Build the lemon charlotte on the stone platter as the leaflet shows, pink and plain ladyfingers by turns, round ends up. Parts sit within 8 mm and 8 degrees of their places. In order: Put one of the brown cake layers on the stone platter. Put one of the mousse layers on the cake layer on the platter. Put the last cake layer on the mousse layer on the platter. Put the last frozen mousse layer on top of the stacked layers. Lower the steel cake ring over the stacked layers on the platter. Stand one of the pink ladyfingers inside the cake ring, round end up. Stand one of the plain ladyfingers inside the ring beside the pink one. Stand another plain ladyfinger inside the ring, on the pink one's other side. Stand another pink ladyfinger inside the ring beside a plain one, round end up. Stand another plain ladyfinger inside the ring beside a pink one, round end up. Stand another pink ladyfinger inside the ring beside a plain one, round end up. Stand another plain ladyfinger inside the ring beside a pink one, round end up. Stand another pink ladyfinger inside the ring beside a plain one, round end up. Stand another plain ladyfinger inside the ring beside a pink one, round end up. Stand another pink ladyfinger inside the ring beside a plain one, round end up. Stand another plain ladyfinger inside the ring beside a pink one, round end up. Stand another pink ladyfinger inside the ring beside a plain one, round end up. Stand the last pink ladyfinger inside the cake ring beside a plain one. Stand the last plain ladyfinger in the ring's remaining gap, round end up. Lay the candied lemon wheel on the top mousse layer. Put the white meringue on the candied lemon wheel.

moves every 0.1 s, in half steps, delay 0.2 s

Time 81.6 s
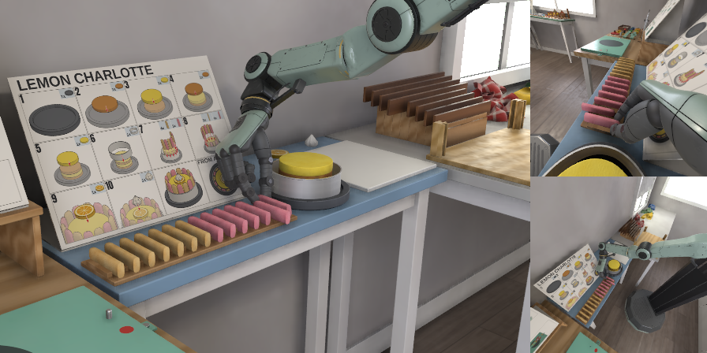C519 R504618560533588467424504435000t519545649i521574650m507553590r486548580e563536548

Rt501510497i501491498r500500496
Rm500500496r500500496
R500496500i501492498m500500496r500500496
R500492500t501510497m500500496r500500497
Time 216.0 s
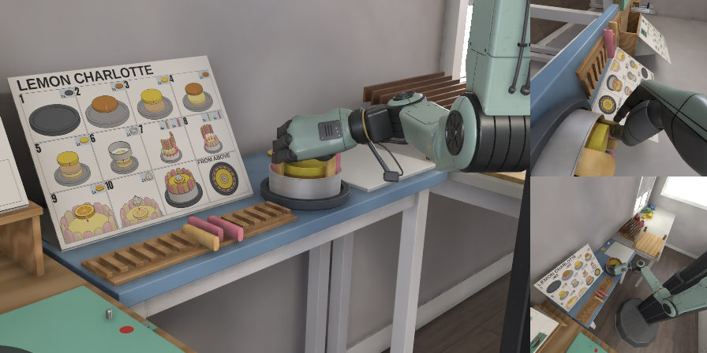C519 R515603570452548574413488452000t519543648i522569650m508553578r487551569e577560462

Rt501507498i501492498m500500499r500501499
Rt501503499i501496499m500500499
Rt500499500i500500499m500501500r500499500
Ri500501500m500500501r500499501
Rt501499500
Rt501499500i500501500
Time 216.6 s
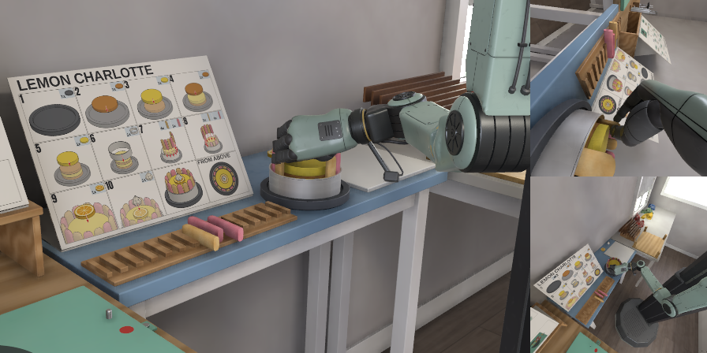C519 R515603570452548574413488452000t519542648i522570650m508554578r487551569e577560462

Rt500498500i500501500
Rt500496500i499504500
Ri499504500m500500501r500500501
Ri499504500m500498504r500499505
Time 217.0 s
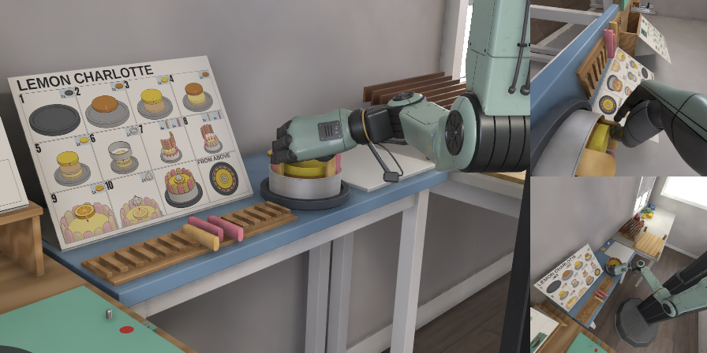C519 R515604570452548574413488452003t519540648i522572650m508554579r487550570e577560462

Rt500498501m500498505r500499506
R500498500m500500503r500499506
R502494500m500500503r500499505
R502488500
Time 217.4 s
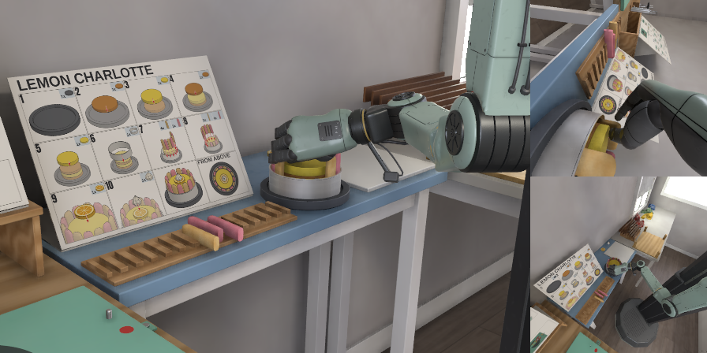C519 R515604570452548574413488452008t519536649i521576650m508552583r487549575e577560462

R500480500m500500503
R500470500m500500503
R500458500
R487462493494496497500m499500503
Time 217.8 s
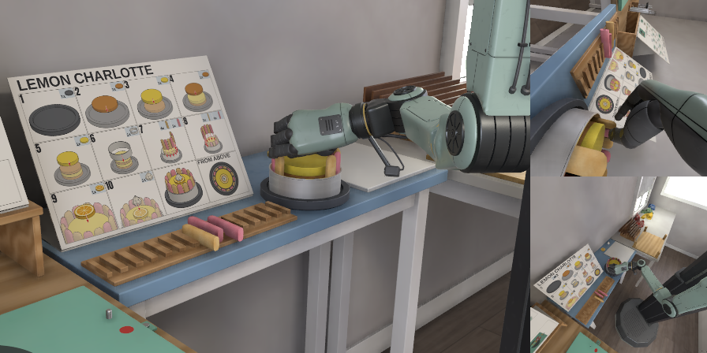C519 R515600570452548574413488452009t519536649i521576650m508552586r487548579e577560461

R468476479481488490500m499501502
R449494469468482483500
R438512462460480478500
R434522458455480474500
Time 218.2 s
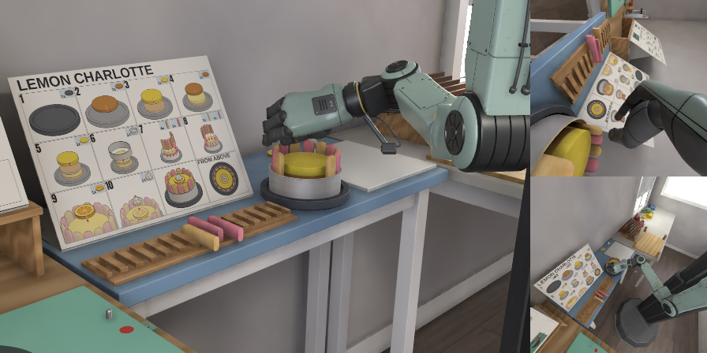C519 R510594567451557566415488448009t519536649i521576650m508552589r487548579e576560462

R433526454453480472500
R435526454453482470500
R436524456455486468500
R438522456457488466500
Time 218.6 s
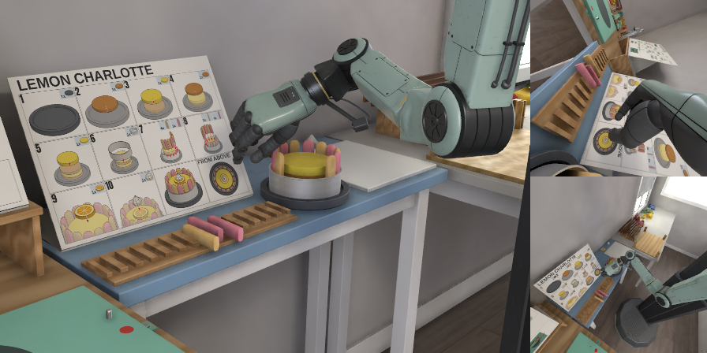C519 R496600556458583536421486441009t519536649i521576650m508552589r487548579e572560475

R442522457457488466500
R446520459458490464500
R448518459462490461500
R454514462466492463500
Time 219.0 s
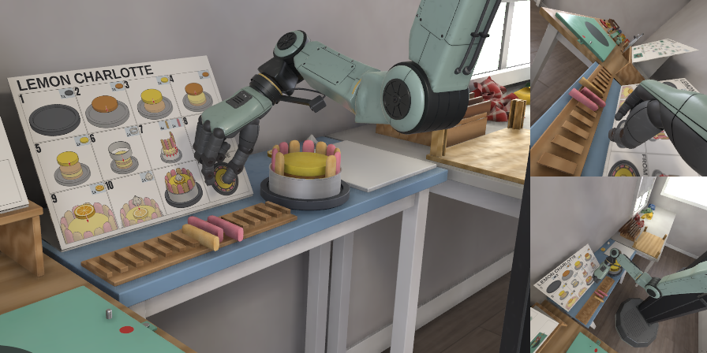C519 R484606545480598503422486438009t519536649i521576650m508552589r487548579e561555491

R465510467471494467500
R471508471475496468500
R477506474479496468500
R484502475483496467500
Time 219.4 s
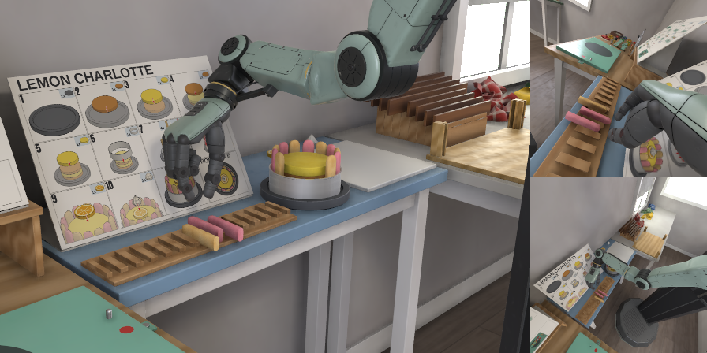C519 R476609536509597478423492437009t519536649i521576650m508552589r487548579e545546504

R490504479485498471500
R495510486490498481500
R499514494495500490500
R500508496500500496500
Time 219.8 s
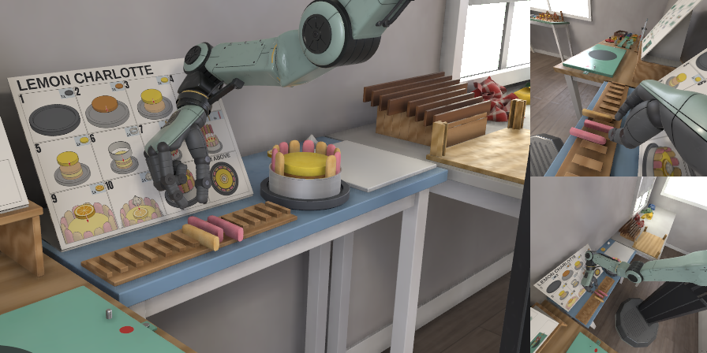C519 R474610531531589466424502435009t519536649i521576650m508552589r487548579e532536512

hold
R500500500
hold
hold
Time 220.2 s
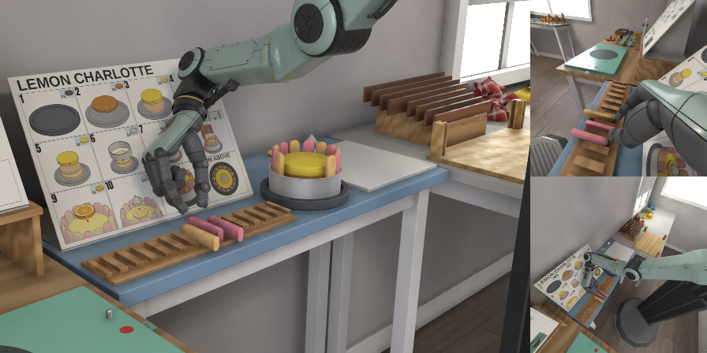C519 R474612530534587465424504435009t519536649i521576650m508552589r487548579e529532514

R500512502
R500522502
R498522502
R498518500502500502500
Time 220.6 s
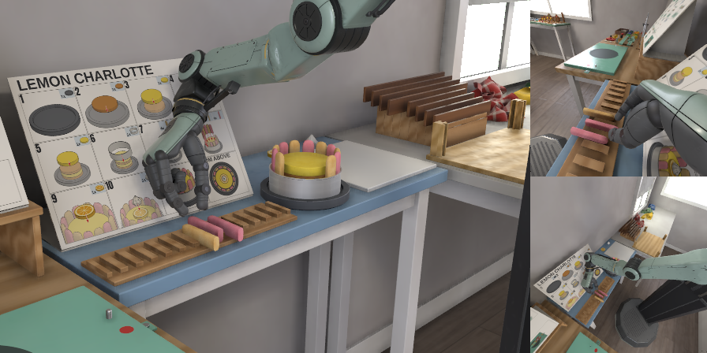C519 R474614530534587465424504435009t519536649i521576650m508552589r487548579e528532515

R500514500
R502510498
R500506500500500500500
hold
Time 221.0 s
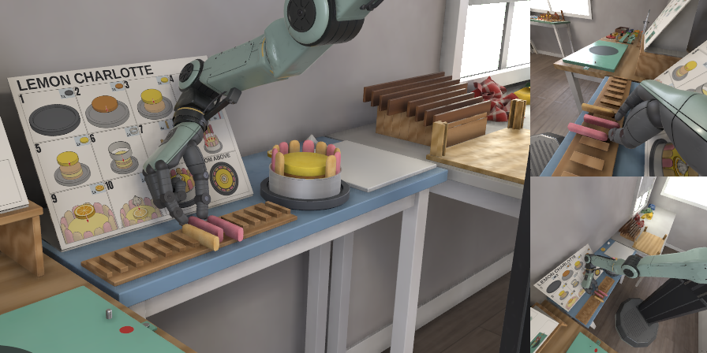C519 R474617531533588466424504435009t519536649i521576650m508552589r487548579e526529517

hold
R500500498
hold
hold
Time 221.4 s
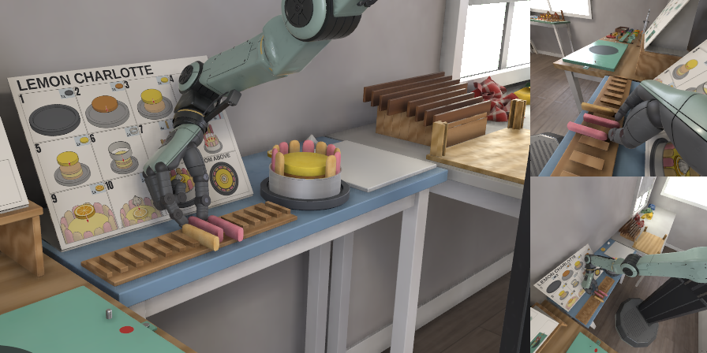C519 R474618531533588466424504435009t519536649i521576650m508552589r487548579e525527518

Rt500503500i500498500
Rt500506500i500495500
Rt500506500i501495500
Rt500506500i501494500
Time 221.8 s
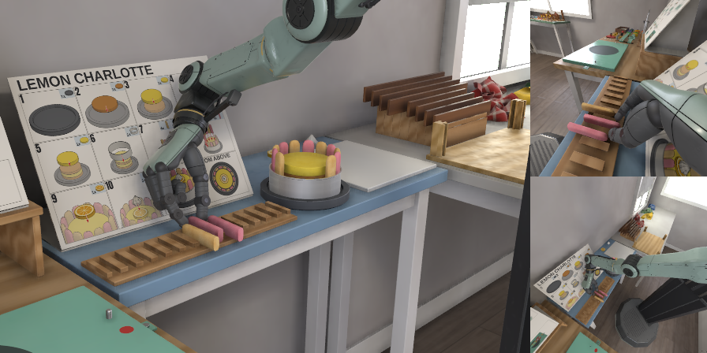C519 R474618530533588466424504435007t519537649i521575650m508552589r487548579e526528518

Rt500505500i501494500
Rt500501500i500498500
Rt500505498i500496498
Rt501509497i501493497m500500496r500500497
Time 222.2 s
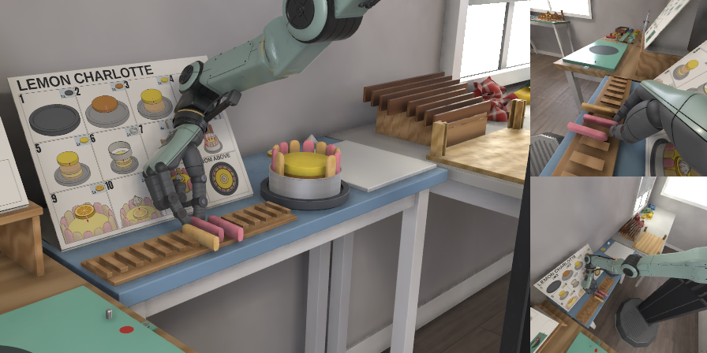C519 R474618530533588466424504435000t519543650i522570651m508553589r487548579e526528518

Rt502511496i502490496r500500496
R500496500t501510497m501500496
R500492500t501510497m501500496r500500497
R500486500m500500496r500500497
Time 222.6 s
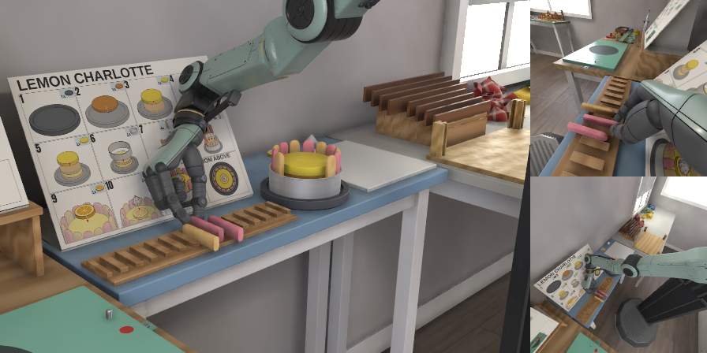C519 R474618530533588466424504435000t520544649i522569650m508553586r487548576e526528518

R502478500m500500496r500500497
R500472500m500500496r500501497
R502468500498500502500r500501497
R503464508498496516500m500500497r500501497
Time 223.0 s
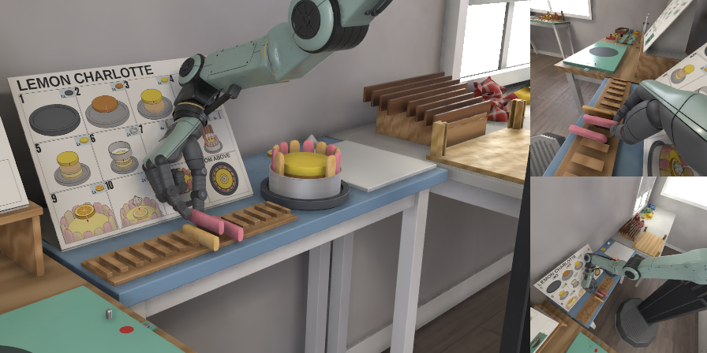C519 R474614531533588466424504435000t519544649i522569650m508553581r487548572e528531516

R510466517499492532500
R518468524502490544500m500501497r500501498
R531472529505492552500
R541472532509494551500
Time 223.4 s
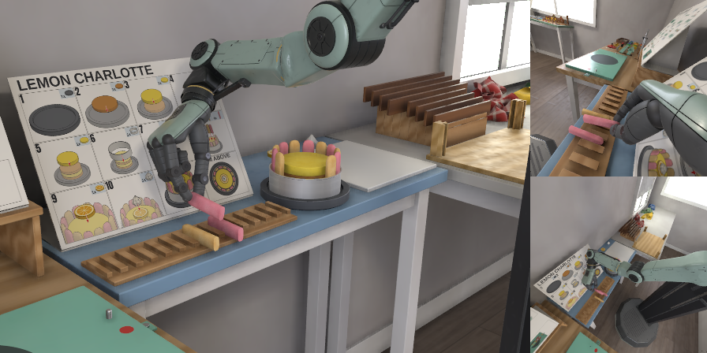C519 R474607533519593467427491432000t519544649i522569650m508553577r487550569e534537512

R547470534513496549500r500502499
R556468537517500551500
R564466538523502550500
R570464540527504548500
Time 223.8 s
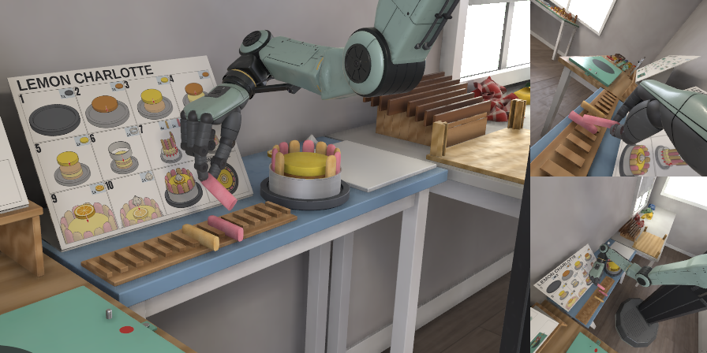C519 R482600541483596476437471428000t519544649i522569650m508554576r487552567e548546507

R572462541529506548500
R574462543532506545500
R576462543536508543500
R579464545538512541500
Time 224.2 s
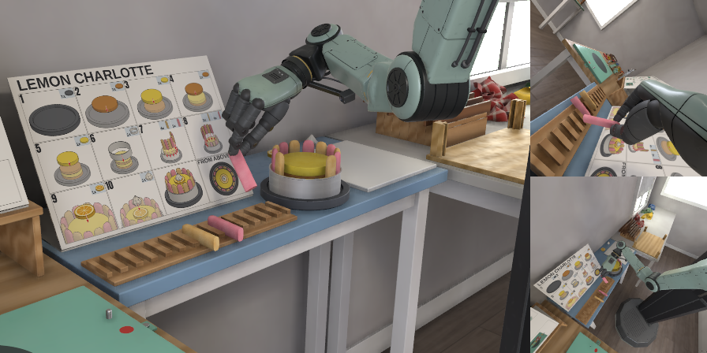C519 R496591550449586497446466423000t519544649i522569650m508554576r487552567e563553499

R579466545538514539500
R574468543539516534500
R570474542539518529500
R553492533528514519500
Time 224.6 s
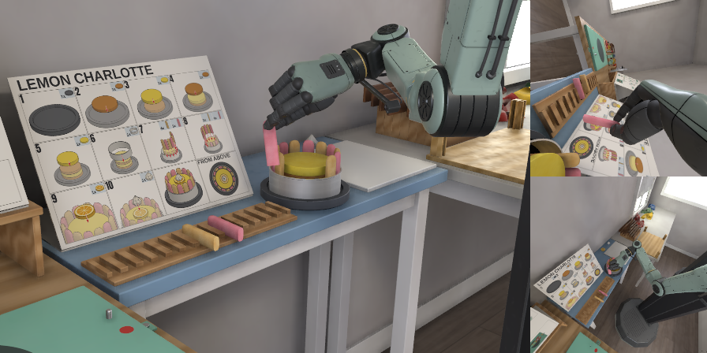C519 R512582561427564525449473419000t519544649i522569650m508554576r487552567e573557490

R532510521517510510500
R515514511509506505500
hold
hold
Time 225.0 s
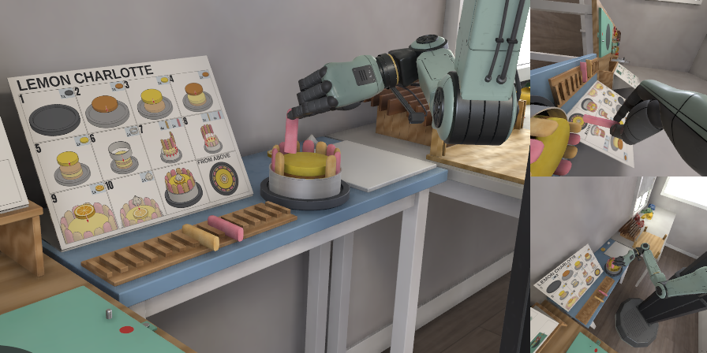C519 R521581567423548542444481419000t519544649i522569650m508554576r487552567e577558485

hold
R502514500498498498500
R502528502496498500500
R502532502496498500500
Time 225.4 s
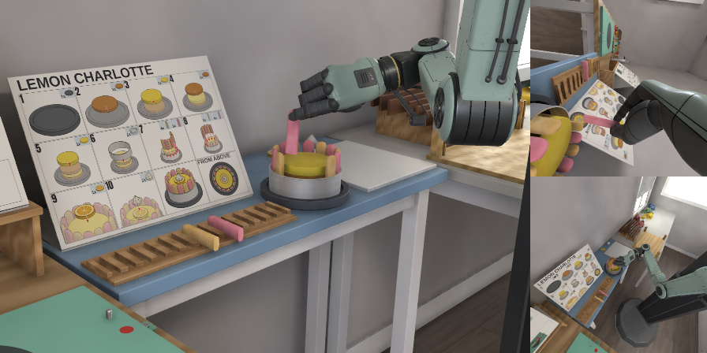C519 R522581567423548542444481419000t519544649i522569650m508554576r487552567e577558484

R502530500
R502526502
R502522504
R502520504
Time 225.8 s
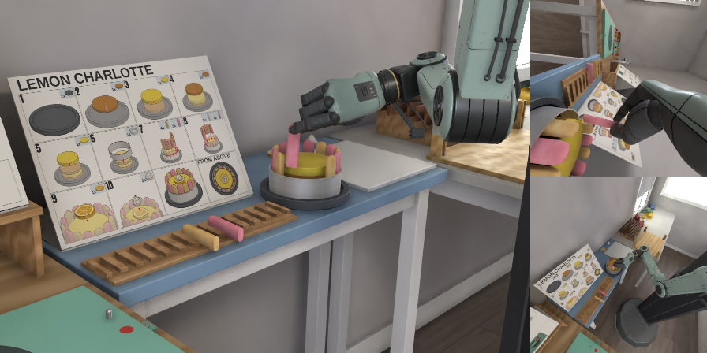C519 R522588568422548540445479419000t519544649i522569650m508554576r487552567e578558486

R500522502
R498522498504502498500t502511497
R493524493506504495500
R491528491509504493500
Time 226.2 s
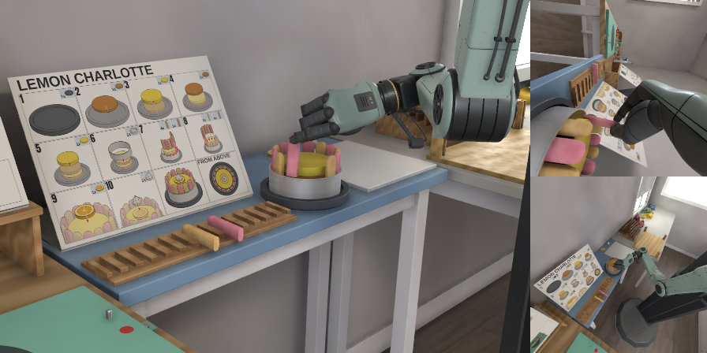C519 R522593568423548541445480419000t519544649i522569650m508554576r487552567e578557487

R489534493511504493500
R493532493508502495500
R498526496506502497500
R500518498
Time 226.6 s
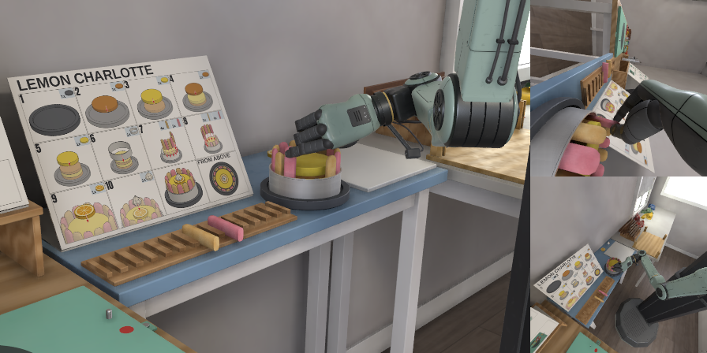C519 R521600567426549546442488419000t520544649i522570650m508554576r487552567e577558483

R500510498500500498500
R500504500
hold
hold
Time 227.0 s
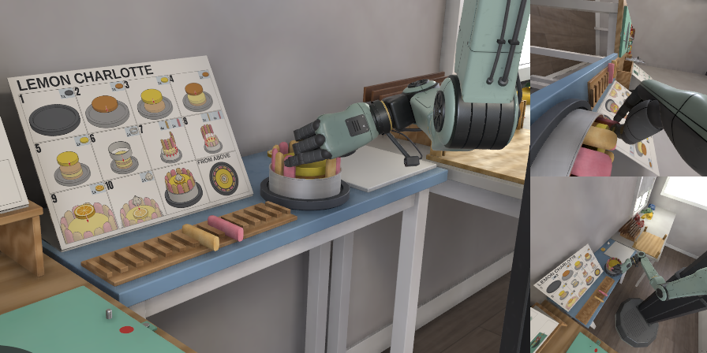C519 R520603567427549547441490420000t520544649i522570650m508554576r487552567e577559482

Rt502507498i501493498
Rt500503499i500497499
Rt500499500i500501500
hold
Rt500499500i500501500
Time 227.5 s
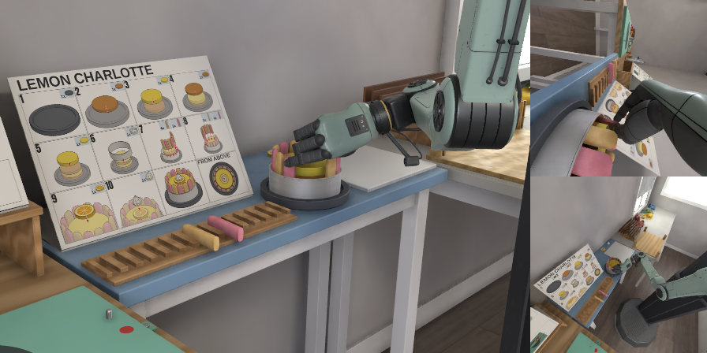C519 R520603567427549547441490420000t520544649i522570650m508554576r487552567e577558482

hold
Rt500497500i499503500
hold
Rt500497500i500502500m500500502r500499502
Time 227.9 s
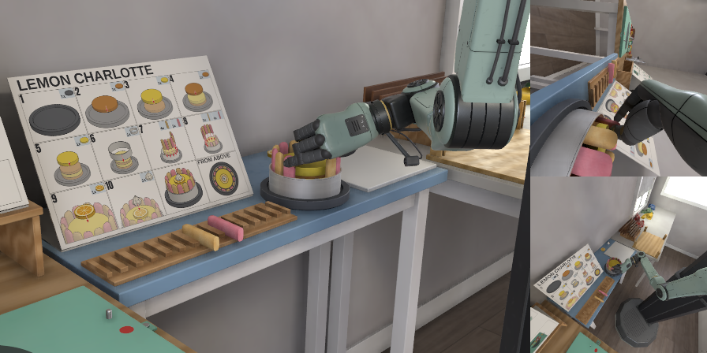C519 R520603567427549547441490420002t519542649i522572650m508554576r487552567e577559482

Rt500498500r500498506
Rm500499508r500499506
R500498500t500499500m500499505r500499507
R500494498i499500500m500499508r500499506
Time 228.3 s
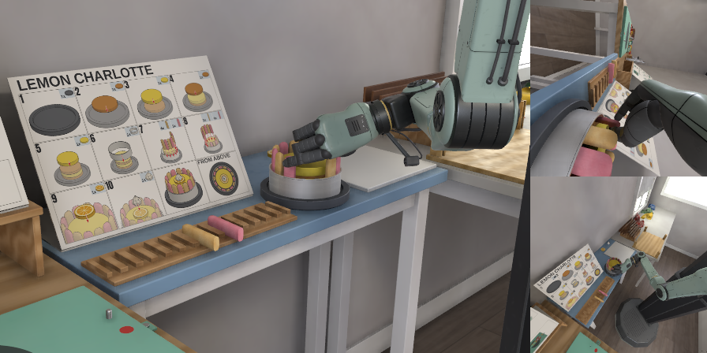C519 R520603567427549547441490420006t519539649i522574650m508554577r487550571e577559482

R500484498m499500506r500498505
R500474500m499500506
R500464500
R496458498498498500500r500500501
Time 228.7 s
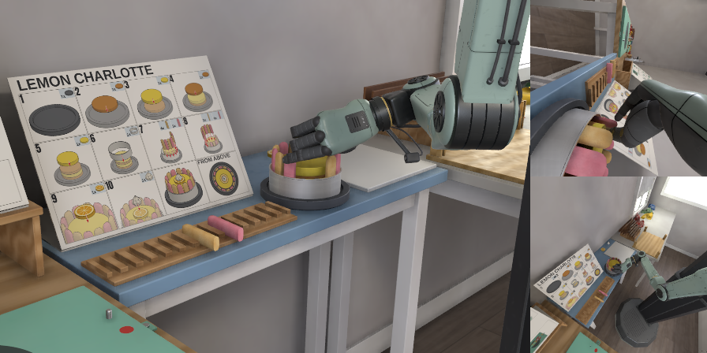C519 R520601567427549547441490420006t519538649i521575650m508552587r487549579e577559482

R481466488489494493500
R462480477476490482500
R447498469465490473500
R438512464461490468500
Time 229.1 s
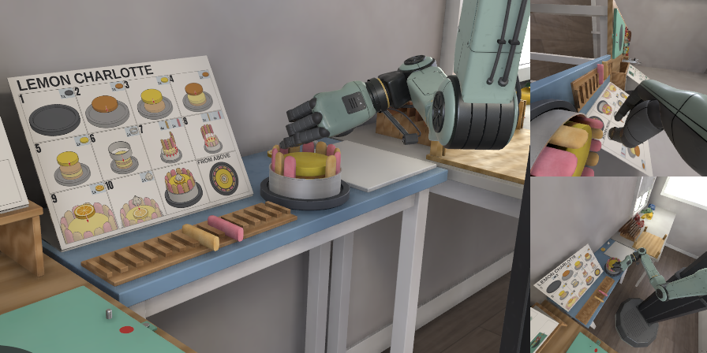C519 R518593564428555542443488419006t519538649i521575650m508552589r487548580e576559482

R436520462460490464500
R436522462460492462500
R438522464460494462500
R440522463462496459500
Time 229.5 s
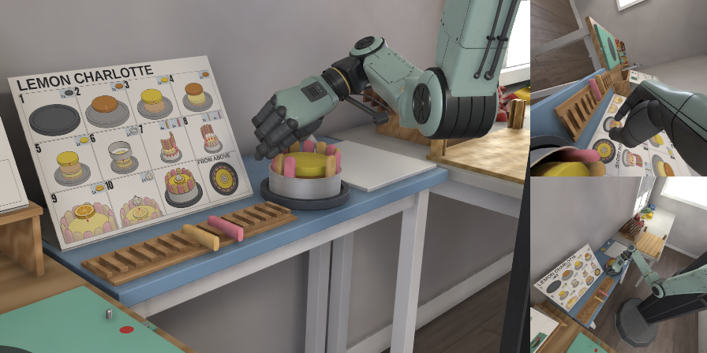C519 R505597555444581517444478420006t519538649i521575650m508552589r487548580e571557489

R441522465466498455500
R443522465469500453500
R445520467471502452500
R449518467473502452500
